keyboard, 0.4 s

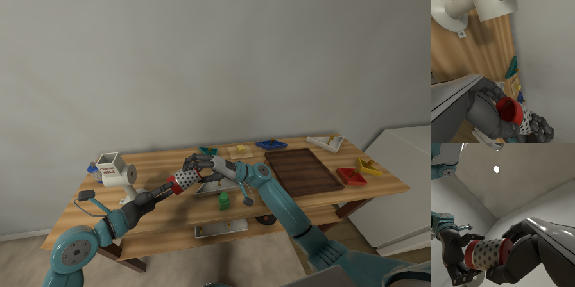R -74 358 272, -95 30 -4, -30 -95 -1, 52, tips 15 11 124, 21 79 125, 4 77 125. L -130 375 242, 84 -26 47, 5 -83 -55, 51, tips 15 -14 125, 21 -79 125, 4 -80 125. Base. Head -14 41. Camera 583, 0 66 75, 100 0 0

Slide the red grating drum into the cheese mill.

R> x15 L> x15 B -21 94 2.5
